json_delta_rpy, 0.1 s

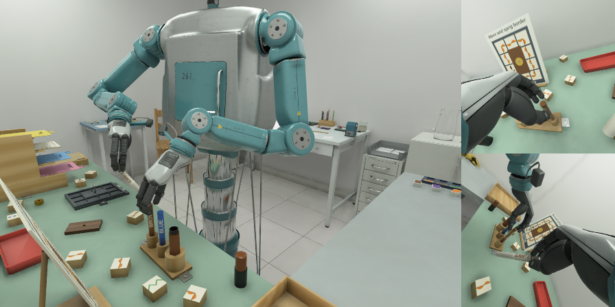R 374 -80 179, 31 18 -93, 64 68 35, 8, tips 15 36 124, 22 57 126, 4 59 125. L 412 71 124, 8 -30 -95, -97 -24 0, 28, tips 15 -25 125, 24 -68 125, 6 -69 125. Base. Camera 803 512 417, -83 -48 -28, -50 87 1

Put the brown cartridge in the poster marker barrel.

{"right": {"grip": 0.00}, "left": {"position": {"x": 0.4, "y": -1.1, "z": -1.7}, "grip": 0.29}}
